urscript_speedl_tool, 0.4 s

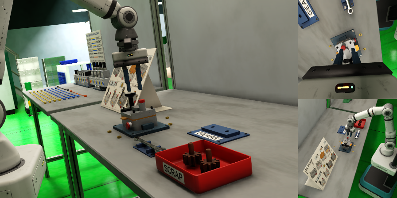R -68 145 1119, 1 100 0, -99 1 -15, 26. Camera 301, -2 17 99, 99 13 0

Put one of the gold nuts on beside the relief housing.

speedl(in_tool([0.032, 0.095, 0.121, 0.01, 0.01, 1.62]), a=5)
rq_move(195)
